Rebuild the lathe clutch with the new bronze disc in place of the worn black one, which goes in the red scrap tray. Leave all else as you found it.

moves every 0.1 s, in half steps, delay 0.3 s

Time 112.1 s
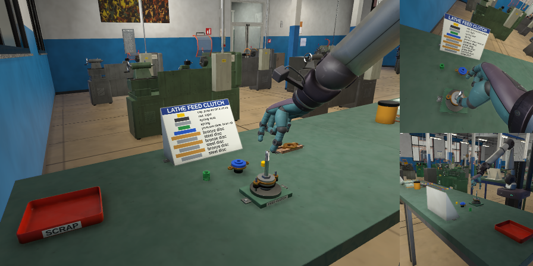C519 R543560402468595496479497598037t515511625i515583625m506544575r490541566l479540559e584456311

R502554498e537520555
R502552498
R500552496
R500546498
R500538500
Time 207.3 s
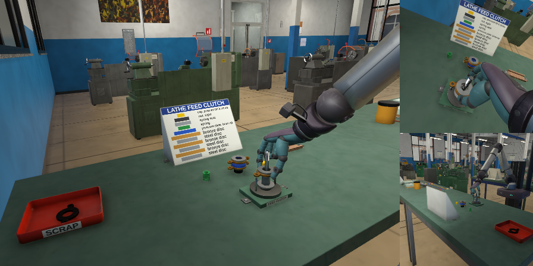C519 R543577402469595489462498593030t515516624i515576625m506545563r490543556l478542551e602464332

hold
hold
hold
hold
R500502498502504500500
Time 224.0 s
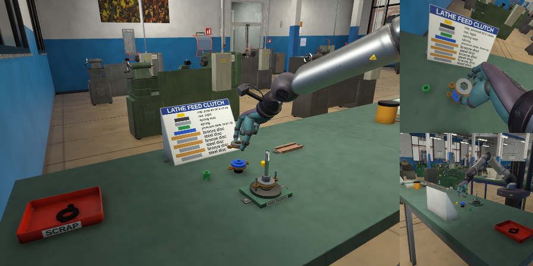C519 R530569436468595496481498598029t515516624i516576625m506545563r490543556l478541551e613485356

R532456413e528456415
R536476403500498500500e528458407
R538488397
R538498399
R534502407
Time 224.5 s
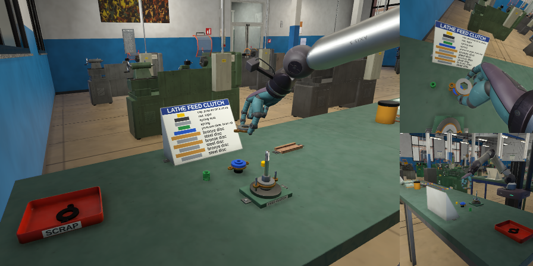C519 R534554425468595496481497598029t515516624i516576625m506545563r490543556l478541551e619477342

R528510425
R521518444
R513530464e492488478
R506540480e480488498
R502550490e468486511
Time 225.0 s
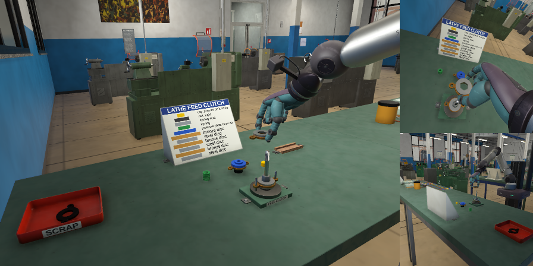C519 R542553406468595496480497598029t515516624i516576625m506545563r490543556l478541551e623470324

R502558496e460486521
R500570500e437482529
R500578500e409474534
R500574498e389472530
R502560498e385474521
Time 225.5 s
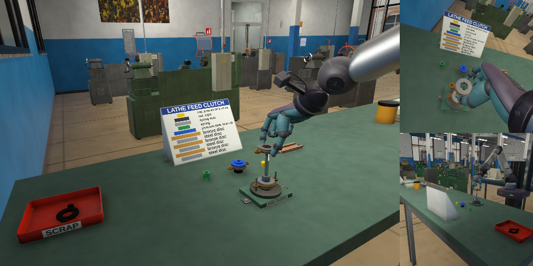C519 R543562401468595496480498598029t515516624i516576625m506545563r490543556l478541551e619467323

R502536496e414482512
R504518498e450490505
hold
hold
hold
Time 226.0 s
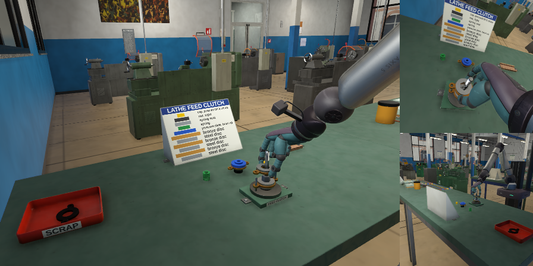C519 R543576401468594495480498598029t515516624i516576625m506545563r490543556l478541551e600463328

hold
hold
R498500498
R498500496
R496500496
R496498496
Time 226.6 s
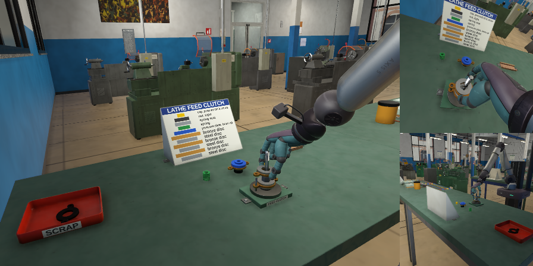C519 R543577401468595496480498598029t515516624i516576625m506545563r490543556l478541551e597462328

hold
hold
R504498498
R506498500
R508500500
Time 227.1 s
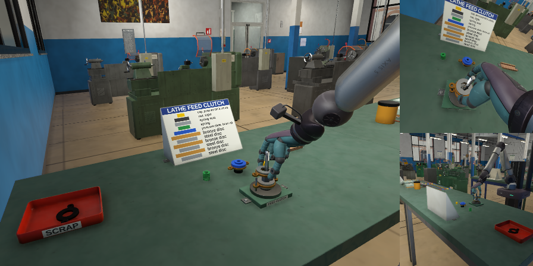C519 R542577401468595496480498598029t515516624i516576625m506545563r490543556l478541551e596462328

R506500502
hold
R504498500
hold
hold
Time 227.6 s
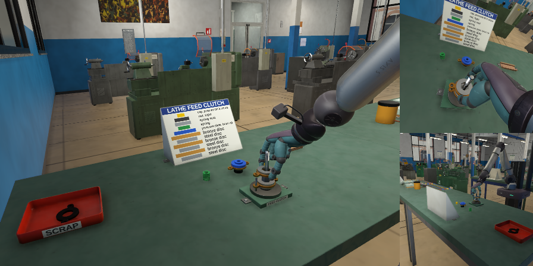C519 R543577401468595496480498598029t515516624i516576625m506545563r490543556l478541551e597462328

hold
R500504498
R500508498500498500500
R502512500
R502514500
R502516500
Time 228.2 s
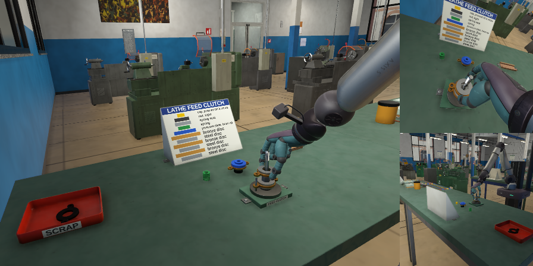C519 R544577401468595496480498598029t515516624i516576625m506545563r490543556l478541551e597462329

R500516498
R500516498
R502514498
R502510498
R502506498t502515498i501486498
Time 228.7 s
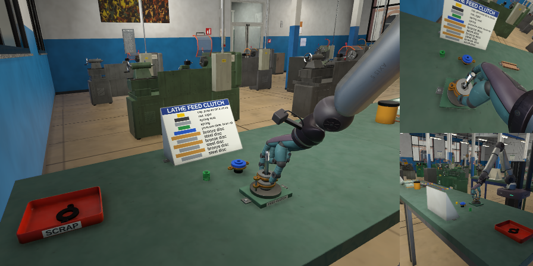C519 R544581402468595495479498598029t515516624i516576625m506545563r490543556l478541551e593463331

Rt500505500i500495500
R500502498t500499500i500501500
R500500498t500497500i501503500
Rt500495500i501504500
Rt500493500i500507500m500499505r500498504l500500503
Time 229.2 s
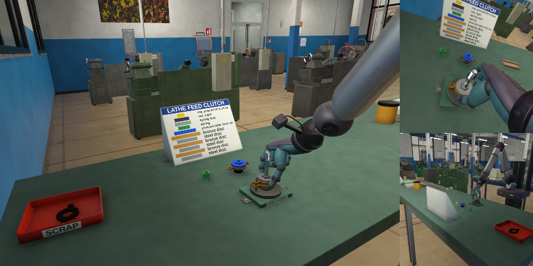C519 R544583402468595495479498598030t515516624i515577626m506545563r490543556l478541551e591463333

Rt500496500i499505500m500499506l500499503
Rm500500506r500498507l501498506
Rm500500506r500500504l500499503
Rm500499505r500500504l500500503
hold
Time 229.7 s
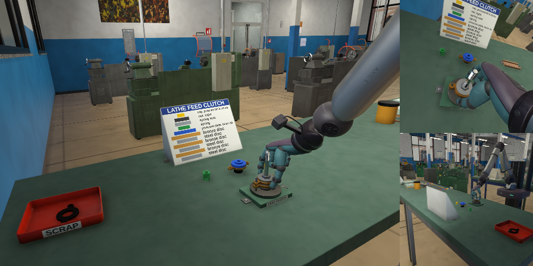C519 R544583402468595495479498598040t515509625i516584626m506544567r490541559l478541553e590463333

Rm500500502r500500502l501500502
Rr500500502
hold
Rr500499501l500499501
R502490498500502502500
R502476498500508502500
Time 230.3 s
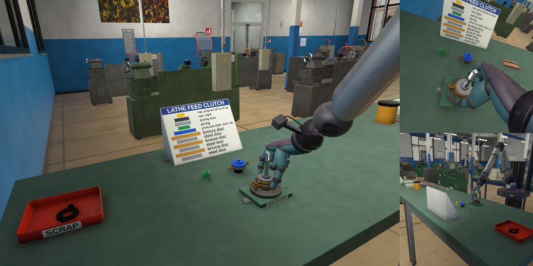C519 R544583402468595495479498598040t515509624i515584626m506544574r490541566l479540559e590463333

R502452498504512504500
R502422496508512510500e524478431
R504400496516506520500e536478415
R508390496521496528500e528480413
R508400494521488530500
R504422494517486524500
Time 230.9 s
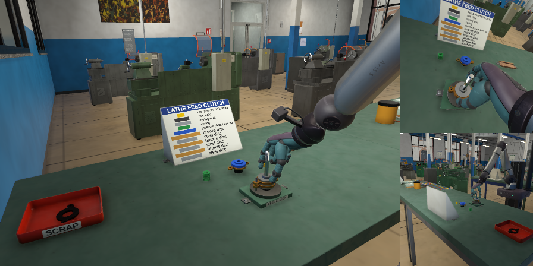C519 R543577402465594499485496599040t515509624i515584626m506544574r490540566l478539559e591461327

R502448494512490516500
R500472496506494510500
hold
hold
hold
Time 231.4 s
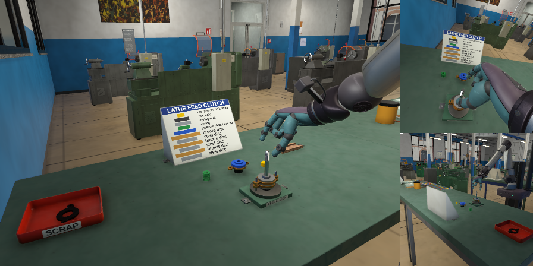C519 R544558401450586508482480596040t515509624i515584626m506544574r490540566l478539559e594457312

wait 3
Rt500498500i501503500m500500504
Rt500492501i503510501m499505523
Rt500484500i506517500m498523542
Rt500483498i506516498m499554542
Rt500488498i505510498m500554525
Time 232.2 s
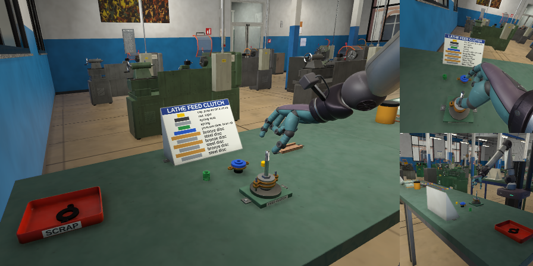C519 R544556401447585508481479596041t515508625i515585626m506544575r490540566l478539559e593457312

Ri503504499m502534506
Rm502515500
hold
hold
hold
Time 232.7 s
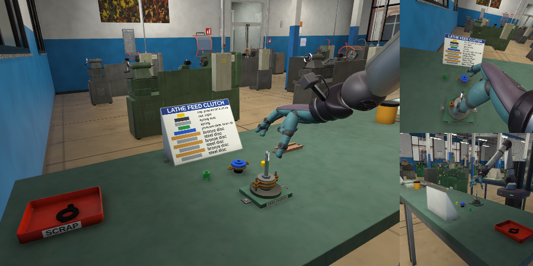C519 R544556401447585508481479596096t515488623i523605624m505600626r490540566l478539559e593457312

R498490506500500496500t500510502i500494501m500494500
R494482516498500492500t500517502i500488501m500488500
R485482534496500484500t500515501i500489500m500489500
R477488553497500476500t500510500i500493499m500489500
R471494565497500472500t500502499i500492499m500489499
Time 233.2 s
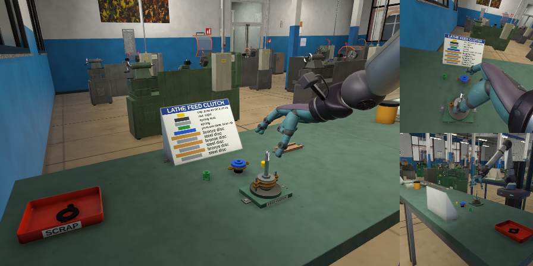C519 R544556402448585508481479596093t515494624i523600626m506602626r490540566l478539559e593457311

R470496569497500470500t500504500i500496500m500495500
R470496567499500470500i500496500m500496500
R471496565499500470500t500504500i500499500m500499500
R468504569497500468500t500509499i500496500m500495499r500500498l501501498e425512548
R464516579495500464500t500504500i500498500m500497500r500500499l501500500e415522564
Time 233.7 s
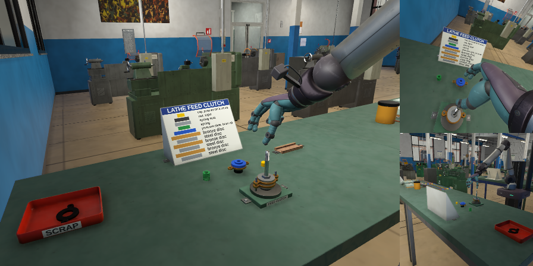C519 R539555413464593505477486596065t515507625i523587625m506587625r490540566l478539559e592458317

R462532585495502460500t500497500i501500500m500501500r500500501e406532574
R464554577497502462500i500501500r500500501l500500501e402540576
R471574563499500468500m500502500e410546572
R481592542500500480500
R491600524500500488500
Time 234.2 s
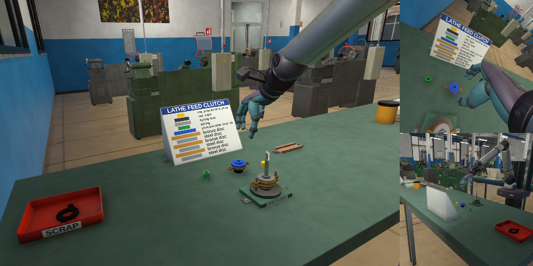C519 R533558429487599502475495597058t515511624i524585625m506584625r490540566l479539559e576461329

R498594510
R500578502
R500550498
R502526498
hold
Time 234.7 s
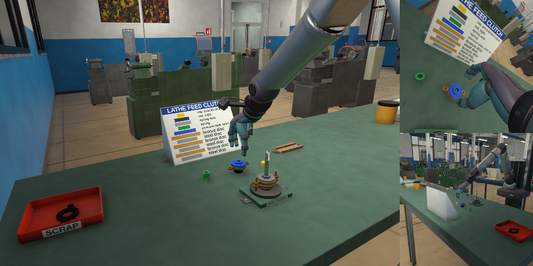C519 R530576436499600501474499597061t515509624i523585626m506585625r490540566l479539559e562470342

R502502498
hold
hold
hold
R502510498
R502522498
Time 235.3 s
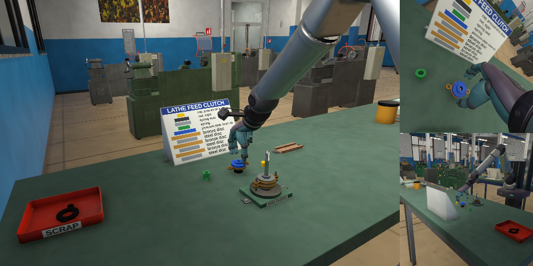C519 R529582436499600501474499597061t515509624i523585626m506585625r490540566l479539559e560473345

R502532498
R502534498
R500528498
R500522498
R500514498
hold
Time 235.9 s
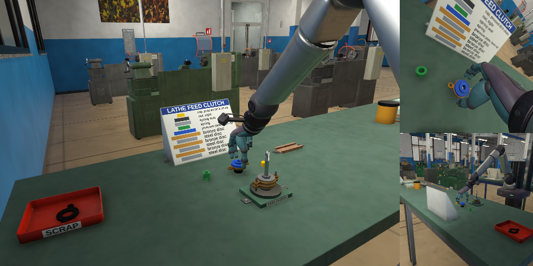C519 R530586436499600501474499597061t515509624i523585626m506585625r490540566l479539559e559475347

R502502500
hold
Rt500505500i500495500m500495500
hold
Rt500505500i500495500m500495500
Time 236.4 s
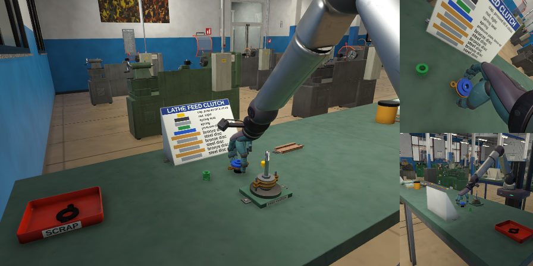C519 R529589436499600501474499597061t515509624i523585626m506585625r490540566l479539559e558476349

Rt500504500i500495500m500495500
Rt500504500i500495500m500495500
Rt500499500i500495500m500495500
Rt500503500i500498500m500499500
Rt500512499i500496499m500497499r500500498l500500498
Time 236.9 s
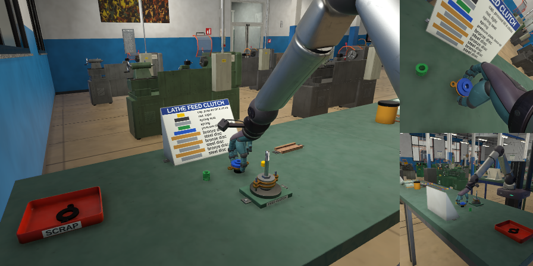C519 R529589436499600501474499597049t515514624i523578626m506578625r490540566l479539559e558476349

Rt501520497i499494499m500494499r500500497
Rt501520496i499491498m500492498r500500497l501500497
Rt502520496i499489498m500489497r500500497
Ri499488498r500500497l501501498
Rr500500497l500501498
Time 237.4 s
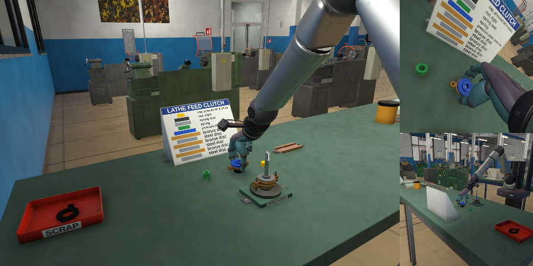C519 R529589436499600501474499597045t515516624i524576625m506577625r490540564l479539558e558476349

Rt501520496r500500497l500500498
Ri499489498l500500498
Rr500501497l500501498
hold
hold
R502486498r499501499l500501499
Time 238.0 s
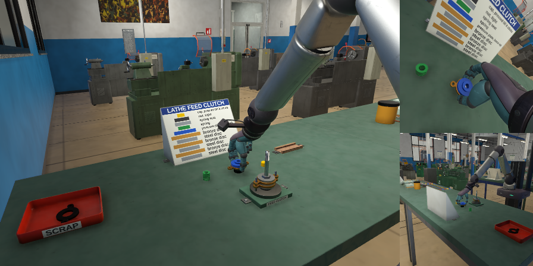C519 R529589436499600501474499597044t516517624i524576625m506576625r490540559l479540553e558476349

R502472498
R502448498
R502428498r500502499l500500499
R502406498500502500500
R502394498
R504390490
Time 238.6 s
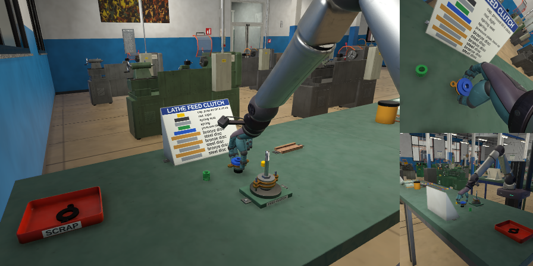C519 R529586436499600501474499597044t516516624i524576625m506576625r490542557l478542551e559474347

R508394478
R515406462
R521420446500502500500
R528440429
R534458415
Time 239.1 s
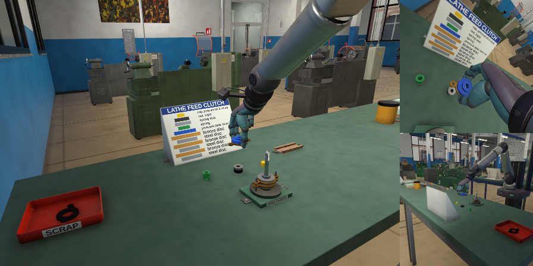C519 R530566435499600501475499597044t516516624i524576625m506576625r490543556l478542551e563467337

R538476403
R540488399498502500500
R538496403
R534500411
R528510429
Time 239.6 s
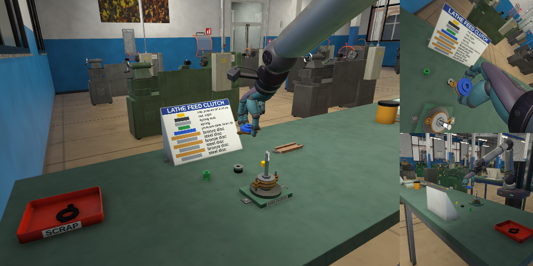C519 R535554420499600502476498597044t516516624i524576625m506576625r490543556l478542551e570459320

R521522446500502500500
R515534466
R508540480
R506530492
R502518496
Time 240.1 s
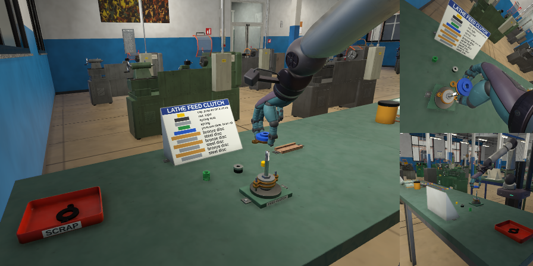C519 R542556404499600501477499597044t516516624i524576625m506576625r490543556l478542551e577456307

R502506498
hold
hold
R502498500
hold
